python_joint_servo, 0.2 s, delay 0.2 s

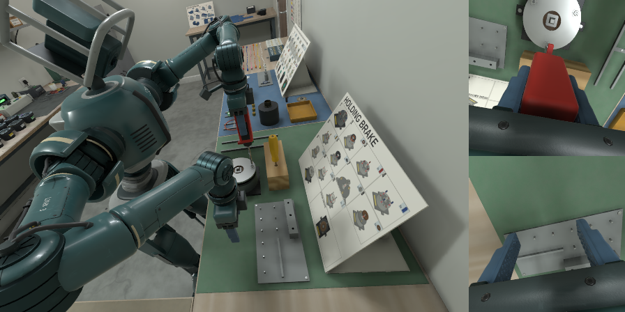R joints 114 53 -121 123 -84 72 -121, 375 -210 123, 0 1 -100, -11 99 1, 70. L joints 112 25 -94 106 -69 90 -93, 388 49 249, -1 0 -100, -12 99 0, 42. Torso joints 423. Base. Camera 526 -527 637, -24 73 -64, 97 14 -20
right.servo_j([1.982, 0.925, -2.108, 2.150, -1.465, 1.260, -2.114])
right.gripper.move(0.070)
left.servo_j([1.949, 0.436, -1.643, 1.848, -1.210, 1.563, -1.621])
left.gripper.move(0.042)
torso.move(0.423)
base.move(0.000, 0.000, 0.000)

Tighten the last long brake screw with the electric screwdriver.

left.servo_j([1.932, 0.437, -1.653, 1.859, -1.229, 1.548, -1.615])
left.gripper.move(0.032)
